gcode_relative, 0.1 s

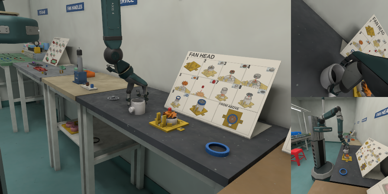R 543 59 48, 1 -7 -100, 98 19 0, 43, tips 16 6 125, 15 84 125, 6 44 67. Base. Camera 321 -860 343, 26 93 -27, 97 -26 4

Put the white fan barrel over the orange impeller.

G91 G1 X0.0 Y0.0 Z6.3 A0.0 B0.0 C0.0 S28.0
